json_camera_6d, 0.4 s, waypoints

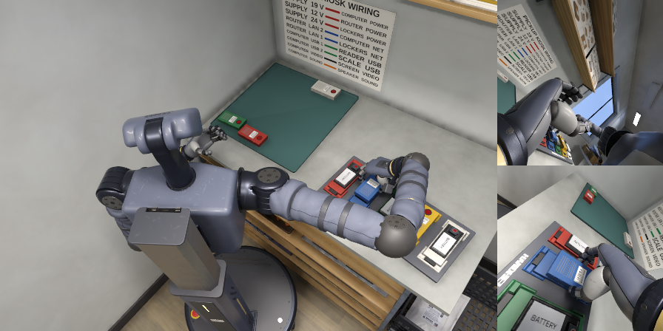R 424 65 1231, 14 58 81, -69 -53 50, 51, tips 15 14 124, 24 80 125, 6 80 125, -10 43 55, -22 42 51. L -113 -73 1158, 64 21 -74, -44 89 -13, 52, tips 15 -14 124, 21 -80 125, 4 -80 125, -12 -81 122, -27 -83 109. Base. Camera 1154, -15 -58 -80
{"right": {"position": [0.424, 0.065, 1.231], "rotation": [-0.712, 0.625, -0.320, -0.687, -0.528, 0.499], "gripper": 0.051, "thumb": [0.015, 0.014, 0.124], "index": [0.024, 0.080, 0.125], "middle": [0.006, 0.080, 0.125], "ring": [-0.010, 0.043, 0.055], "little": [-0.022, 0.042, 0.051]}, "left": {"position": [-0.113, -0.073, 1.158], "rotation": [-0.627, -0.409, -0.663, -0.438, 0.889, -0.134], "gripper": 0.052, "thumb": [0.015, -0.014, 0.124], "index": [0.021, -0.080, 0.125], "middle": [0.004, -0.080, 0.125], "ring": [-0.012, -0.081, 0.122], "little": [-0.027, -0.083, 0.109]}, "base": [0.000, 0.000, 0.000]}

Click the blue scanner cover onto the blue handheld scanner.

{"right": {"position": [0.425, 0.072, 1.242], "rotation": [-0.713, 0.624, -0.319, -0.687, -0.528, 0.500], "gripper": 0.037, "thumb": [0.019, 0.060, 0.108], "index": [0.022, 0.054, 0.119], "middle": [0.005, 0.055, 0.117], "ring": [-0.010, 0.044, 0.055], "little": [-0.021, 0.041, 0.052]}, "left": {"position": [-0.113, -0.073, 1.158], "rotation": [-0.626, -0.407, -0.665, -0.432, 0.891, -0.139], "gripper": 0.052, "thumb": [0.015, -0.013, 0.124], "index": [0.021, -0.080, 0.126], "middle": [0.004, -0.080, 0.125], "ring": [-0.013, -0.081, 0.122], "little": [-0.028, -0.084, 0.110]}, "base": [0.000, 0.000, 0.000]}
